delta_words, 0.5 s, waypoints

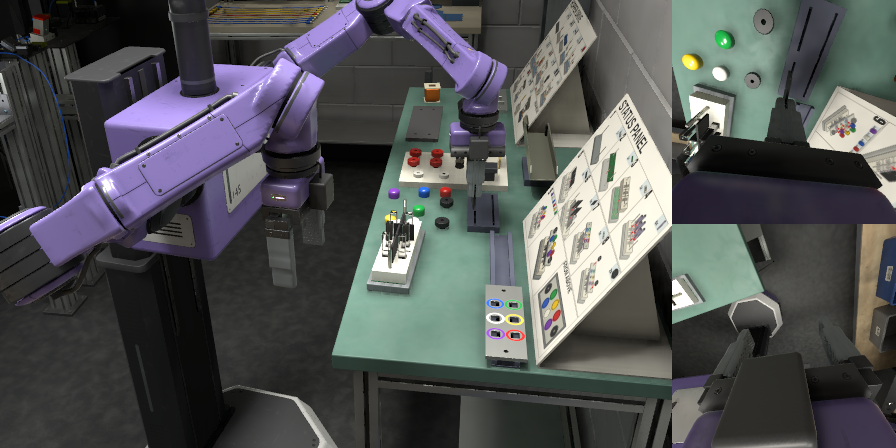R -67 471 759, 0 100 0, -31 0 -95, 94. L 233 585 1156, 0 100 0, 100 0 -9, 2. Camera 672, -2 49 87, 100 4 0

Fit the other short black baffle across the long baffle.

R right 0 L left 64 up 58 near 59 ccw 38 tipleft 1 close 2
